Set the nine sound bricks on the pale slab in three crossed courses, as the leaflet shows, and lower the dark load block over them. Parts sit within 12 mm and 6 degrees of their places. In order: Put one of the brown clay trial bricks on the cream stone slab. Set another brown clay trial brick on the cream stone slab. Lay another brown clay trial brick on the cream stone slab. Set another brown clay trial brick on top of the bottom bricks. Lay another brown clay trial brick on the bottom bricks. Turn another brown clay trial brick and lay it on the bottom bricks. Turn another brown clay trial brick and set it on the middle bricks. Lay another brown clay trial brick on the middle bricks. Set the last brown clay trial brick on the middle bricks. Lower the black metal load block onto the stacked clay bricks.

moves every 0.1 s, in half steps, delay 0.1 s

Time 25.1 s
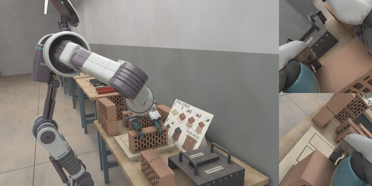C514 R489656579517598507462500593048t523511653i523604655m508555579e485544456 L520657592518598507462500593048t521489653i521396655m509444578e438577702

Rt499494500i500506500m500499507 Lt501506500i500494500m500501506
Rt498495500i499504500m500500507 Lt500504500i500496500m500503509
Rt499498500m500500507 Lt500501500i500500499m500502509
R501486502t499501500i499498500m500500507 L501486502t500498500i500502500m500500507
R500464504t500502500m500500506 L500464504m500499506
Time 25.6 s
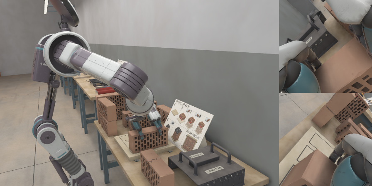C514 R489656579517598507462500593055t522506654i522609655m508555586e485544456 L520658592518598507462500593054t521493653i521391655m509446586e437577702

R500442522m500500505 L500440522
R499430550 L498428548500502500500
R496440581500502500500e540510538 L499440577
R495466604500504500500e559532566 L499466599498504501500e466456565
R494488615500504500500 L500490610498504501500
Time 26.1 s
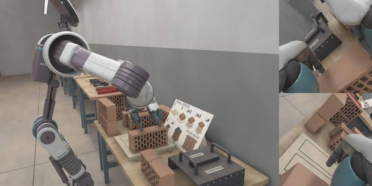C514 R489643588518598507463500593053t522508653i521608655m508555592e488543458 L520644600519598507463500593052t522491653i521392655m509445592e435569710

R495496617500504500500 L502496614500504500500
R493500614500504500500 L499500613501504502500
R493502614501504497500 L499500611501504502500
R494502615501504497500e542552604 L499502611500504500500e451482545
R494504615502504499500e539548606 L499504611500504500500e453484540
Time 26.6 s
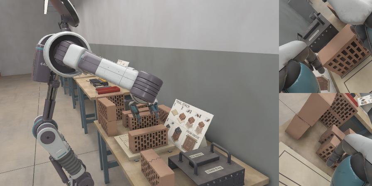C514 R487642618518598506466500594053t522508654i521608655m508555592e503558483 L519643629518598506467500594052t522491653i521392655m509445592e422563725

R494504615502504499500e531546608 L499504611500504500500e453490535
R493506614502504499500e524546609 L498508609501504502500e455498530
R493506614501504497500e519542612 L498506609502504499500e457498526
R495506613501504497500e515538612 L498506609502504499500e460498523
R496506615502504499500e507534611 L499506611500504500500e463500519
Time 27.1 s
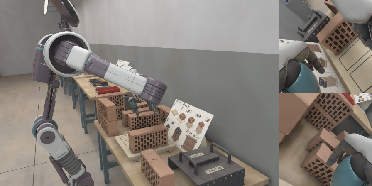C514 R485643648518598505470501595053t522508654i521607655m508555592e511570513 L518644658519598505471501596052t522491653i521392655m509445592e409561735

R496508615502504499500e503532611 L499508611501504502500e468500516
R495514604502504499500e496530601 L497514600501504502500e474504511
R495524586501504497500e491528583 L499522581e482508505
R497522555 L501520554
R498512523 L501510524
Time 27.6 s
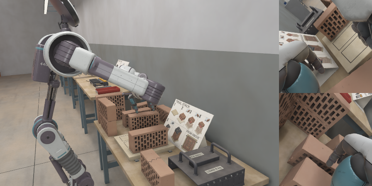C514 R484647676519598504474501597053t522508654i521608655m508555592e511578541 L517648685519598504475501597052t522491653i521392655m509445592e401563738

L499502503
L501498497502500499500
hold
hold
hold
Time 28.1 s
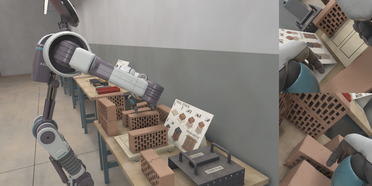C514 R484648679519598505474500597053t522508654i521608655m508555592e510579544 L517649688519598505475500597052t522491653i521392655m509445592e401563738

R503518496 L498520501
R503536492501502502500 L498540501
R501542493 L498548501
R501530497 L503534501
R500522500 L500528500e505508493
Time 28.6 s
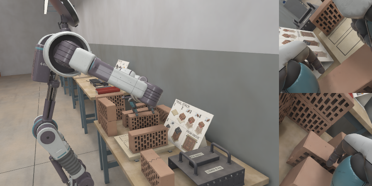C514 R484654678518598505475500597053t522508654i521607655m508555592e509582542 L517656688519598505475500597052t522491653i521392655m509445592e401567736

R499526498 L497528499
R500524500 L500526500
R500522500 L500526500
R500512500 L500516500
L500506500
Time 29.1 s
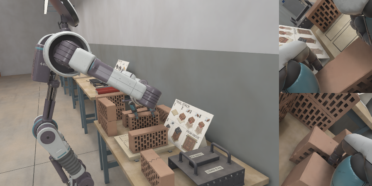C514 R484660678519598505475500597052t522508654i521607655m508555592e507585543 L517663689519598505475500597052t522491653i521392655m509445592e402570734

R500506500
Ri500501499
R500504500i500503500 Lt500499500
Rt499504500i500503500 Lt500496500i500504500
Rt500504500
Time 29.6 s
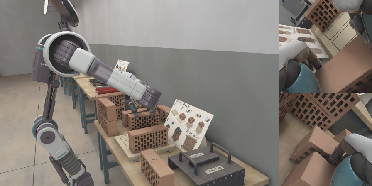C514 R484660678518598506475499597052t522508654i521607655m508555592e507585542 L517664688519598505475500597051t522491653i521393655m509445592e402571734

Rt500504500 Lt500496500
Rt500504500i500503500 Lt500496500i500499500
Rt500504500 Lt500496500
Lt500495500i500506500
Rt500503500 Lt501482498i502520498m500500497
Rt500505500i501497500 Lt502469495i504532495m500501496
Rt501518498i502483499m500500497 Lt502465493i504535494
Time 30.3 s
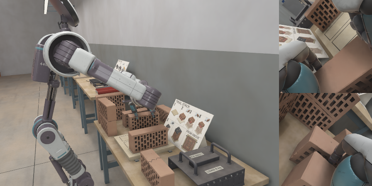C514 R484660678518598506475499597046t521515654i521608655m508555592e507585542 L517664688519598505475500597044t522486653i521397655m509445591e402571734

Rt502531494i503470497m500499496 Lt502462492i504537493m500500496
Rt503534493i504468496 Lm500500496
R498498501t503538492i504465495m500500496 L500498500m500500496
R500490500m500500496 L500490500m500500496
R499478498m500500496 L501478497
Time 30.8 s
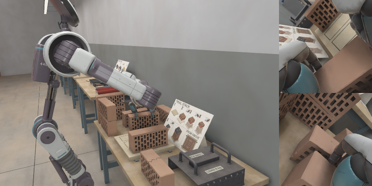C514 R484661678519598505475500597042t521517653i521605655m508554587e507585542 L517664688519598505475500597042t522484653i521397654m509446585e402571734

R497460490m500500496 L499460489m500500496
R496440479502498499500e519466479 L497440477e498466514
R494424458m500500496 L493424456
R491412435500498500500 L489410436500496500500m500499498
R490412420500496500500m500501497 L488410421
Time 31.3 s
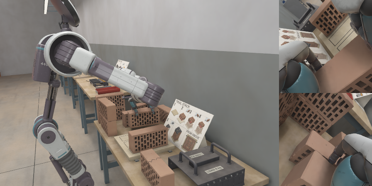C514 R484650672519598505474500597042t522518654i522605655m508554581e510580537 L517653683519598505474500597042t522485653i521397655m509446580e401565737

R493416412500494500500 L489416413498496501500e514464506
R491432403 L487432405498496501500e521470501
R491440399499496503500 L487442401498494501500e528474497
R492454392498494501500 L487452396497494499500e533482490
R491468386500494500500 L487468392497494499500e538490483
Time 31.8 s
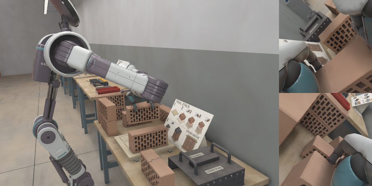C514 R483633648519598506470500595042t523518654i522605655m508555579e512568514 L515636660519598506470499595043t521485653i521397655m509445579e405557738

R492480383500494500500 L485480388497494499500e542498476
R492492383499494503500 L485492388500494500500e546506472
R491504386499494503500 L486502390500494500500e547516465
R493516389500494500500 L486514395497494499500e545526461
R493528403500496500500 L488528407e537534458
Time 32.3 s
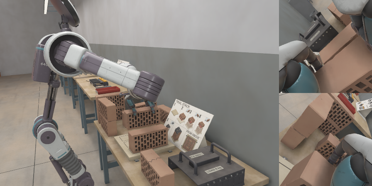C514 R481632618518598507465500594042t524517654i522605655m508555579e504557484 L513635631518598507465499594043t521485653i521397655m509445579e417557731

R492540419498496501500 L488538421499496498500e531542459
R494540445 L490538446e519536468
R496534466t499537491m500501499 L492532468e510528479
R497514486 L495514489e502516490
R498500496 L496498497e498506496
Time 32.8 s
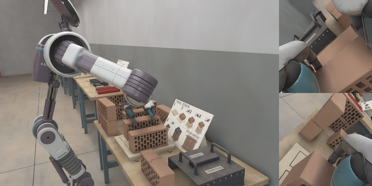C514 R480643602518598507463500593043t524518654i522605655m508556579e495552469 L512646616518598508463500593043t521485653i521397655m509445579e424566722

Le498498501
hold
R497496499 L495496498
R497510499500498500500 L495510498498498501500
R496526497 L494526501
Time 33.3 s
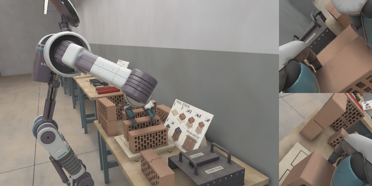C514 R480644601518598507463500593043t523518654i522605655m508556578e494553468 L512647616518598507463500593043t521485653i521397655m509445579e424568722

R496530497501498502500 L494530501500498500500
R497520499 L496522500e501512493
R497516499 L497514499e502506495
R496514500 L495514498e499508494
R496504500 L496506500e500506496
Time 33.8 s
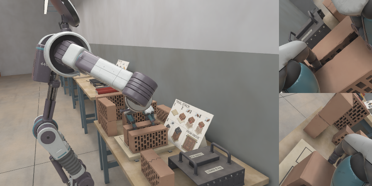C514 R480653601517598507461500592043t523518654i522605655m508556578e494556470 L511656616518598507461500592043t521485653i521397655m509445579e423572720

R497496499 Le502500499
hold
hold
R498504501t500528495i503473497 L497504499500500500500t503472495i504528496m500499500
Rt500510499i501491500 Lt501490500i501510500m500499500
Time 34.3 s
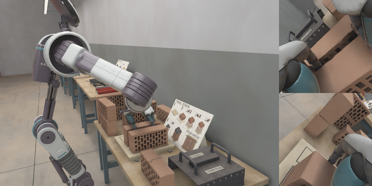C514 R480653601517598508462500592043t522518653i521605655m508556578e494557470 L511656616518598507461500592043t521485653i521397654m509445579e423572720

Rt500501500i500501500 Lt500499500i500499500m500501500
Rt501500500 L496504502t501500500m500501500
Rt501500500i500501500 Lt501500500i500499500
Ri500501500 Li500499500
Rt500499500i500503500 Lt500502500i500497500
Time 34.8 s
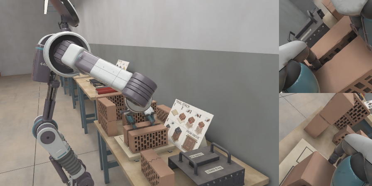C514 R479653601517598508461500592047t522515653i521607655m508556578e494557470 L511657615518598507461500592047t520488653i521395654m509445579e423573720

Rt500495500i501506500m500499504 Lt501506500i501494500m500500504
Rt499492500i500505500m500498509 Lt501506500i501494500m500500507
Rt499491500i500502500m500498509 L501498502t501503500i501498500m500501510
R502496499i500499500m500499509 L501494502m500501509
R503480501t499493499i500498500m500500506 L501476502t500499500m500500506
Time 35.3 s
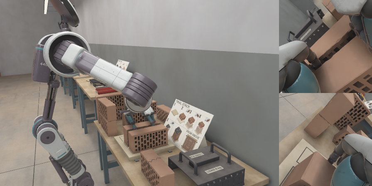C514 R479654602517598508461500592053t521510654i521612655m508554587e494557471 L511657616518598507461500592054t521493653i521390655m509446587e423573720

R503458505i500498500 L502456508t500499500i500501500m500499504
R505436527i500497500e516480514 L504436529500498500500t500499500i500502500
R503432555500498500500t501500500m500500501e533488537 L503432555
R506452582500496500500t501503500i500497499 L505450585500498500500i500503500
R508478599500496500500t500504501i500498500 L506478603500496500500e458462546
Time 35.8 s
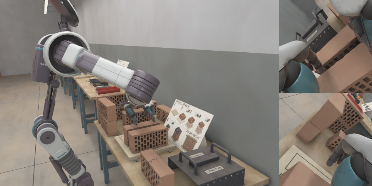C514 R480641609517598508461499592056t521505653i521608655m508554592e498554474 L511643623518598508461500592052t521492653i522392654m509445593e421566725

R507494606500496500500t500503500 L509494610
R509496605t500502500 L511496609500496500500
R508500604500496500500 L508500608
R506502605 L506502607501496502500
R507502606501496497500e529522604 L507500609e459484525
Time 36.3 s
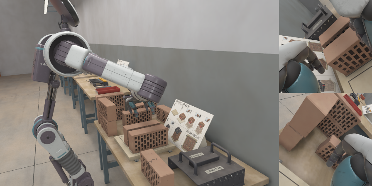C514 R482640637516598508457500590051t522509653i521607655m508554593e509563499 L513642652518598508458500591052t521492653i522393654m509445593e408559736

R506504605e523518603 L507502609500496500500e461486525
R508502604502498499500e518516601 L508502608500496500500e464492521
R508504604502496499500e514516601 L507506609500496500500e465498516
R508502604e509512601 L508502608502496499500e469498514
R506504605502496499500 L507502609502496499500e472498512
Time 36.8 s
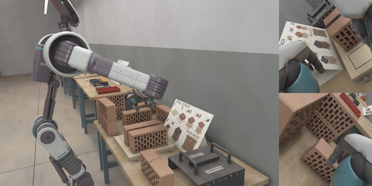C514 R484641664517598508454500589051t522509653i521607655m508554593e515568527 L514643681518598508455501589052t521492653i522393654m509445593e398557742

R506506605 L506504607e478502509
R508504604502498499500 L507504609500496500500e481502507
R508504604502496499500 L508502608e487502505
R508504604 L508502608503496501500e492502502
R508504604502498499500 L508504608503496501500e496502500
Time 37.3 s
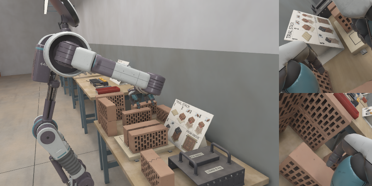C514 R486642692516598509451500587051t522509653i521607655m508554593e515570554 L516644710518598509453501588052t521492653i522393654m509445593e392557744

R508504604502496499500 L506504607502496499500e501504497
R508506604 L507504609500496500500e504504495
R508504604501498497500 L507504609500496500500e512502494
R508508604501498497500 L507504606503496501500
R508504604504496498500 L507502606503496501500
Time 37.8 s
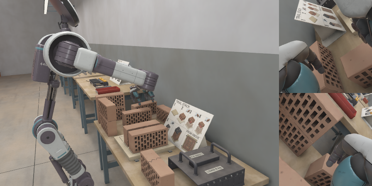C514 R488644720516598509449500586051t522509653i521607655m508554593e508570582 L517646738517598509450501586052t521492653i522393654m509445593e393559743

R508506604 L508504608502496499500
R508510599502498499500 L506508605502496499500
R506518587501498497500 L507516588503496501500
R506524564501498497500 L506520569
R504518534 L503516537
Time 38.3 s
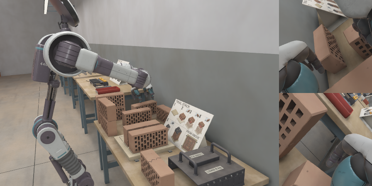C514 R489647746516598510447500585051t522509653i521607655m508554593e493571608 L519648765517598509447501585052t521492653i522393654m509445593e403561738

L504504512503498501500
R504500498 Le500490504
hold
hold
hold
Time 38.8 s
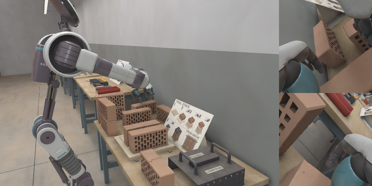C514 R490648748516598511447500584051t522509653i521607655m508554593e488572613 L519649767517598510446500584052t521492653i522393654m509445593e408561736

hold
R502520499e495502503 L499522498
R502540499502498499500 L499542498502498499500
R502546499 L499550498
R501536502 L501538502
